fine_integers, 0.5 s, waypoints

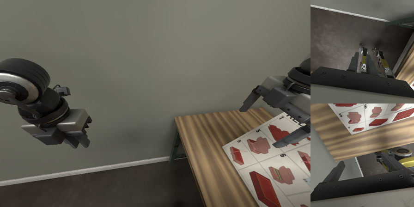R 270 -328 295, 0 6 -100, -100 1 0, 110. L 300 197 239, 0 0 -100, -3 -100 0, 22. Base. Head -6 42. Camera 123 -9 535, 74 -8 -67, -11 -99 0
27048,-32761,29491,-21783,22055,571,11000,29966,19700,23858,-31391,527,78,2170,0,0,0,-1132,7317

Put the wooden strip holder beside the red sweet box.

24306,-49649,33296,-21780,22054,568,11000,29947,19706,23872,-31392,528,72,2170,25,1,1,-1118,7310
